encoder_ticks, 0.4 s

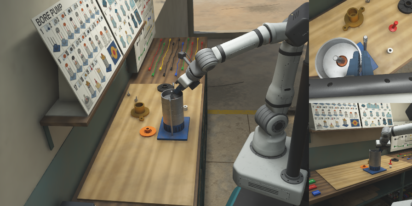R joints -45 -14 118 -38 57 -111, 417 196 185, 63 -10 -77, -15 -99 1, 4. Torso joints 280. Base. Camera -178 1280 871, 48 -71 -51, -86 -51 -9
1534,1887,3387,1617,2697,786,4,280,0,0,2048

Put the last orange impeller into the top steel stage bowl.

1528,1882,3384,1618,2706,786,17,280,0,0,2048
